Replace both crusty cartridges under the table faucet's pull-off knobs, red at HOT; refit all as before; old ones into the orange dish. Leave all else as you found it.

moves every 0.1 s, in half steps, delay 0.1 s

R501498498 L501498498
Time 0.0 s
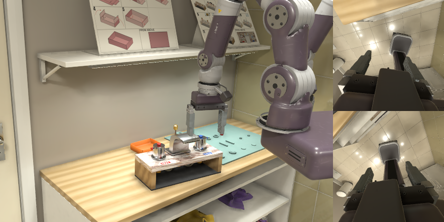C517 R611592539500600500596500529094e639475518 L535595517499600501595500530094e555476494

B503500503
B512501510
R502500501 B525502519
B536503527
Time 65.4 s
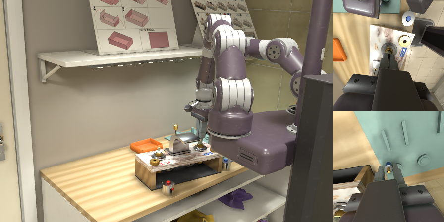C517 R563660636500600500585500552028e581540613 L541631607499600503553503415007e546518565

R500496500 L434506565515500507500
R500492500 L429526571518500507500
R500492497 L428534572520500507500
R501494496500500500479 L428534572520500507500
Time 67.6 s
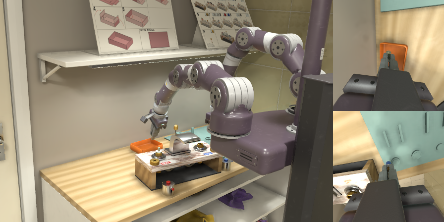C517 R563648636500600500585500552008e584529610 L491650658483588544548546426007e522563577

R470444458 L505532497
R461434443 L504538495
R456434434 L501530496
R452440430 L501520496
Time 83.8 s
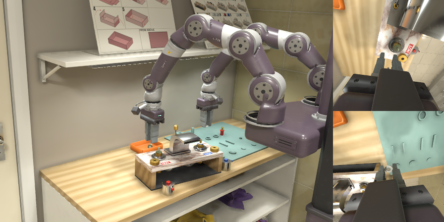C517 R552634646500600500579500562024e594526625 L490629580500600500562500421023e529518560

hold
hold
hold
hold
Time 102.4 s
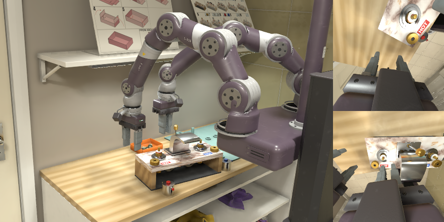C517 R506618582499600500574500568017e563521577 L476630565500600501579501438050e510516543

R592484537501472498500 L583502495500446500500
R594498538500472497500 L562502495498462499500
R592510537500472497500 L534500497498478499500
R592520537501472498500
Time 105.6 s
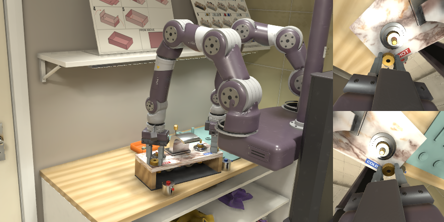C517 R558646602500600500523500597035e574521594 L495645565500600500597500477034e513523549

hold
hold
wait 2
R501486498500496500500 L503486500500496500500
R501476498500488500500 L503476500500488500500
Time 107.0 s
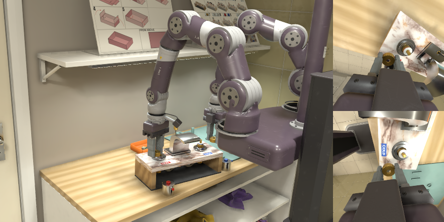C517 R556635602500600500424500565035e579513592 L495636565500600500556500583034e516516546

R488482498500404500500 L503480505500396500500
R487484500500404500500 L505482507500396500500
R483488501502406501500 L508486509499394502500
R480494499500406503500 L509490511499394502500
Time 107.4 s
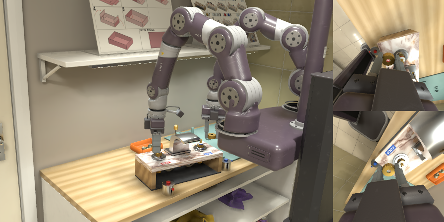C517 R553631602501600500400501497035e580511591 L495632566500600500480500598034e518513546

R480496499499406502500 L511494512500396500500
R479496500500408500500 L511496515500396500500
R482498500500424500500 L511496518500396500500
R488498498500446500500 L511496518500396500500
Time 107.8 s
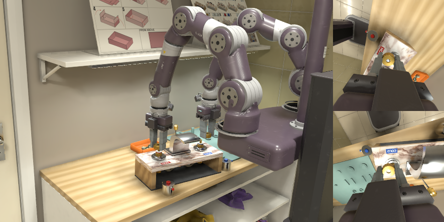C517 R548631602500600500425500434035e578512591 L497631570500600500416500554034e520512547

R497498497499472502500 L513496516500396500500
L511496515499400502500
R503498500502498501500 L510498513499416502500
L508498509500436500500
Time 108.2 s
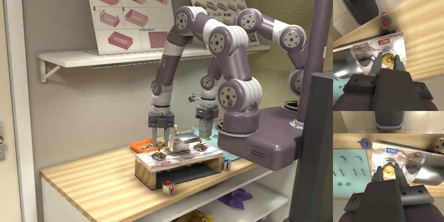C517 R547630602500600499439500421035e578512591 L499630573500600500402500481034e521512549

L506498502500464500500
L503498500
hold
L503498500
hold
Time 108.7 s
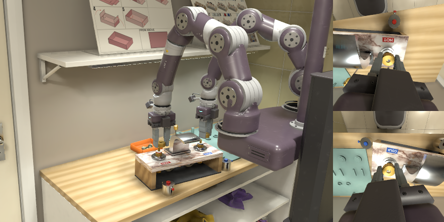C517 R547630602500600500439500421035e578512590 L500630574500600500409500459034e522512550

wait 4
R494508508 L498508509
R486520514 L494518519
R484530515500500500500 L493526520502498501500
R487532512 L495528515
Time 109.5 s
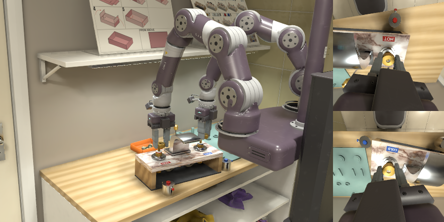C517 R545633604500600500439500421035e576515592 L499633576501600499409500459034e521515552

R493522505 L500522506
R500512500 L503512500
R504504498
L501498498
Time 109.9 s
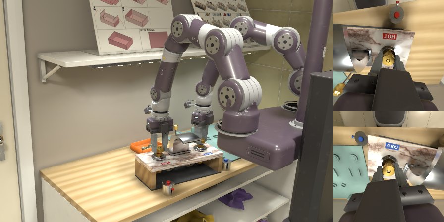C517 R543638606500600500439500421035e573519593 L498638578500600500409500459034e519519554

hold
hold
hold
hold
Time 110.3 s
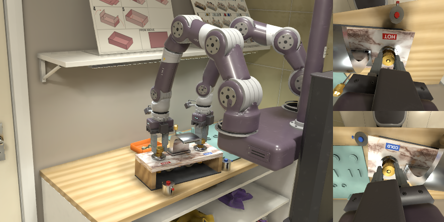C517 R543639606500600500439500421035e572520594 L498638578500600500409500459034e519519554

hold
R503506500 L503506500
R503514500 L503512500
L503510500
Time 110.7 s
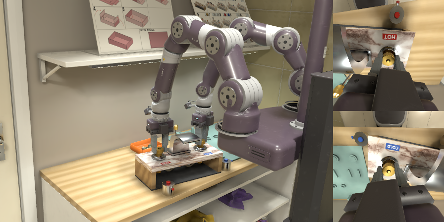C517 R543640606500600500439500421035e572520594 L498639578500600500409500459034e519520555

R500498500 L501496498500500500500
hold
R501498498499500502500
hold
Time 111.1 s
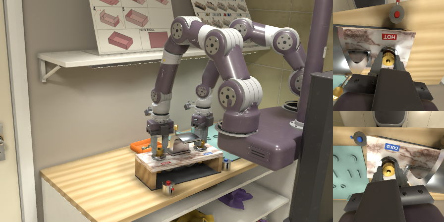C517 R543640605500600500439500421035e572521594 L498640579499600501409500459034e519520555

hold
R503500500 L503498500
R503502500503508500500 L503502500498508499500
R503502500501544498500 L501502498498544499500
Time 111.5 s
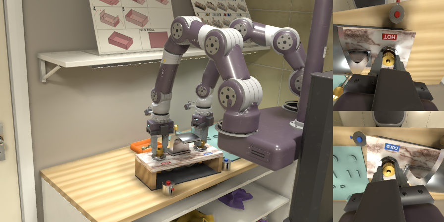C517 R543640605500600500438500421035e572521594 L498640579500600501409500459034e519520555

R503500500500584500500 L501502498500584500500
R503500500500604500500 L502502501501604498500
R503500500500606500500 L503502500501608498500
R504500501500606500500 L503502500501608498500
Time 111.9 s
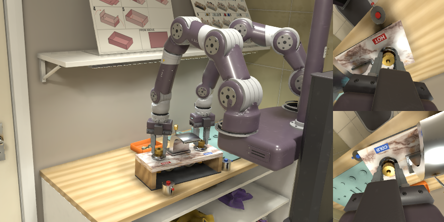C517 R543640605500600500404500473035e572521594 L498640578500600500402500520034e519520555

R504500501500606500500 L503502500500608497500
R506500500500608500500 L504502501500608497500
R506500500500608500500 L504502501500608497500
R506500500500606500500 L506502500500608497500
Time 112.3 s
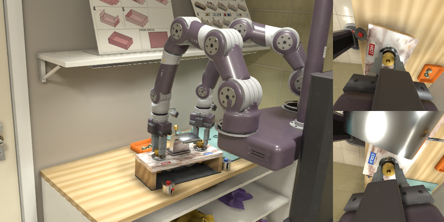C517 R543640605500600500414500551035e572521594 L498640579499600500447500585034e519521555

R506500500500606500500 L506502500500608497500
R504500498500606500500 L506502500500608497500
R505500497500606500500 L507502498500608497500
R505500497500608500500 L507502498498608499500
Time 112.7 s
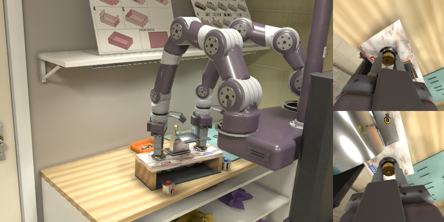C517 R543640605500600500478500597035e572521594 L498640579499600500526500597034e519521555

R505500497500608500500 L505502497498608499500
R505500497500606500500 L505502497500608497500
R505500497500606500500 L507502495498608499500
R504500495500606500500 L507502495498608499500
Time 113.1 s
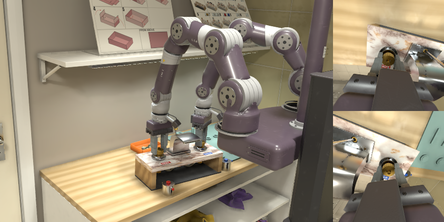C517 R543641605500600500556500583035e572521594 L498640579499600500588500548034e519521555

R504500495500606500500 L505502494500608497500
R503500497500608500500 L505502494498610499500
R503500497500608500500 L504502495498608499500
R503500497500606500500 L502502494500608497500
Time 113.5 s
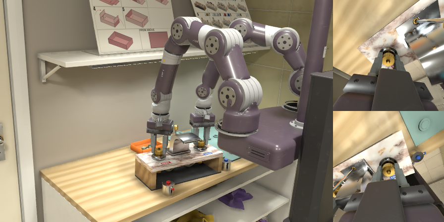C517 R543641605500600500599500516035e572521594 L498640579499600500595501469034e519521555

R503500497500606500500 L502502494498608499500
R503500497500606500500 L502502494498608499500
R501500498500608500500 L502502494498608499500
R501500498500608500500 L501502496498608499500
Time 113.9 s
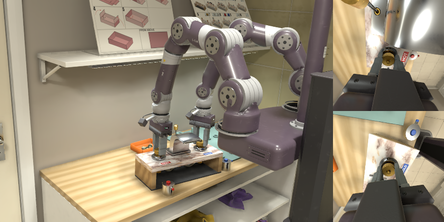C517 R543641605500600500580500440035e572521594 L499640579499600501543501410034e519521555

R501500498500606500500 L501502496498608499500
R501500498500606500500 L501502496498608499500
R501500498500592500510 L500502497498594499510
R501500498500516500500 L500502497498518499500
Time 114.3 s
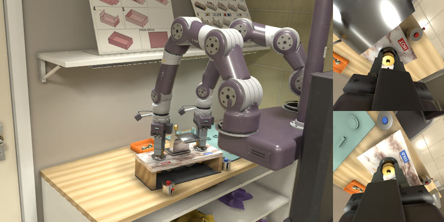C517 R543641605500600500513500401035e572521594 L499640579500600500465500406036e519521555

R501500498500436500500 L501500498500436500500
R503498500500400500500 L501498498500400500500
R504498498500394500500 L503498500499394502500
R504498498499394502500 L503498500499394502500
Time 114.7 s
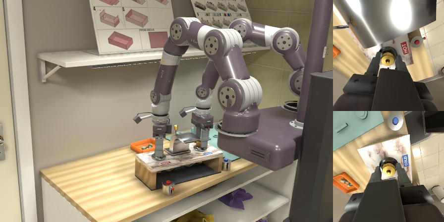C517 R543641605500600500555500416045e571521594 L498640579500600500509500400044e518521555

R503498500499394502500 L503498500500394500500
R502500501500392500500 L501498498500394500500
R501500498500392500500 L501498498499394502500
R501498498500394500500 L501498498499394502500
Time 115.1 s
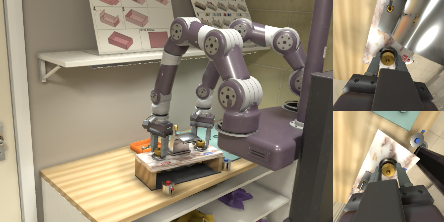C517 R543641605500600500598500482045e572521594 L498640579500600500578500438044e518521555

R501498498500394500500 L503498500500392500500
R503498500500394500500 L503498500500392500500
R503498500500394500500 L503498500500394500500
R503498500500394500500 L503498500500394500500
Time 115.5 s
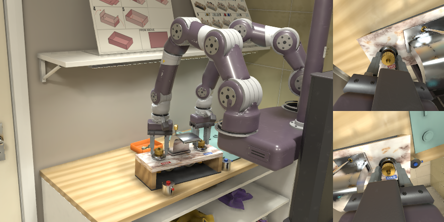C517 R543641605500600500581500559045e572521594 L498640579500600500599500515044e519521555

R501498498499394502500 L501498498497394500500
R501498498499394502500 L501498498497394500500
R503500500500392500500 L503500500500394500500
R503500500502392501500 L503500500502394501500
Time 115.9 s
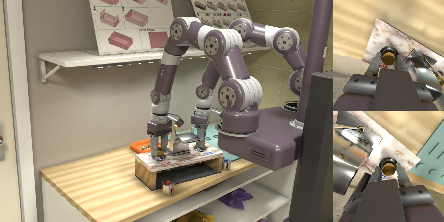C517 R543641605500600499513501599045e572521594 L498640579500600499558500582044e519521556

R501498498502394501500 L501498498499394502500
R501498498500394500500 L503496500499394502500
R503498500500394500500 L503498500500392500500
R503498500500394500500 L503498500500392500500
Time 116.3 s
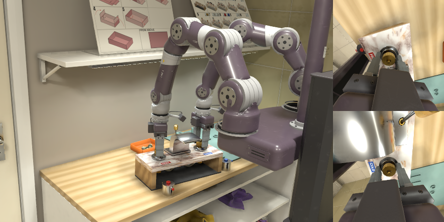C517 R543641605500600500436501577045e572521594 L498640579500600500480500598044e519521556

R503498500500394500500 L501498498499394502500
R501498498500394500500 L501498498499394502500
R501498498502394501500 L503498500500394500500
R502500501502394501500 L503498500500394500500
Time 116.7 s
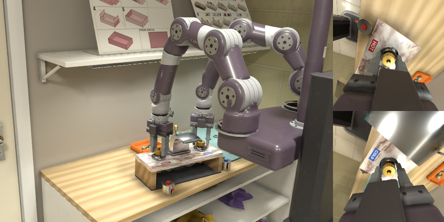C517 R543641605501600500400501507045e572521594 L498640579500600500415501553044e518521555

R503500500500394500500 L501498498499394502500
R501498498500394500500 L501500498499394502500
R501498498500400500500 L503500500499402502500
R503498500500438500500 L503498500499438502500
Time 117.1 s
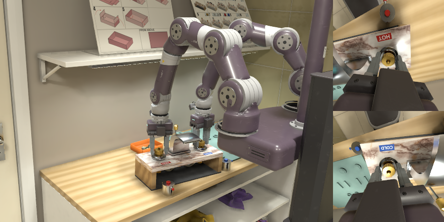C517 R543641605500600501426501433045e572521593 L498641579501600500403501476044e518521555

R503498500500478500500
hold
hold
R503500500499546502460 L501498498502544501460
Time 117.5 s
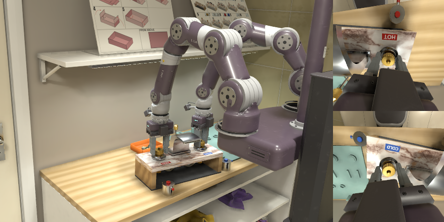C517 R543641605500600501440501420045e572521593 L498640579500600500409500459044e518521556

R503500500500592500460 L501498498503590500460
R503498500500606500465 L503498500501606498490
R503498500500608500500 L503498500500608500490
R503498500500608500500 L504498498500608500490
